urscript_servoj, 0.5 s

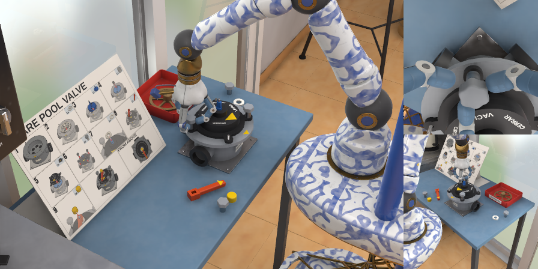R joints -14 25 2 103 -2 52 98, 494 125 116, 0 -1 -100, 17 -98 1, 31, tips 0 -25 132, 19 14 130, -20 6 130. Torso joints 491. Base. Camera -187 1262 1195, 38 -66 -64, -87 -49 0
servoj([-0.2520, 0.4410, 0.0398, 1.8013, -0.0337, 0.9023, 1.7048])
rq_move(200)
set_thumb([0.000, -0.025, 0.132])
set_index([0.019, 0.014, 0.130])
set_middle([-0.020, 0.006, 0.130])
set_torso([0.491])
set_base([0.000, 0.000, 0.0000])

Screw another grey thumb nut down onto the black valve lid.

servoj([-0.0434, 0.4566, 0.2952, 1.8035, -0.1698, 0.9073, 0.6359])
rq_move(198)
set_index([0.018, 0.014, 0.131])
set_middle([-0.019, 0.015, 0.133])
set_base([0.000, 0.000, -0.0005])
